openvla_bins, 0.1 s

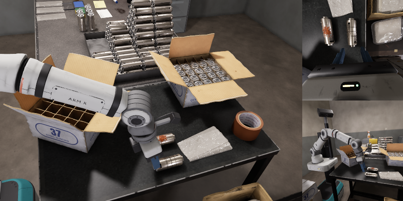R 5 170 745, 17 67 72, 36 64 -68, 50. Camera 1498, 6 -74 -67

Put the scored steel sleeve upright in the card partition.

128 128 129 128 129 129 115
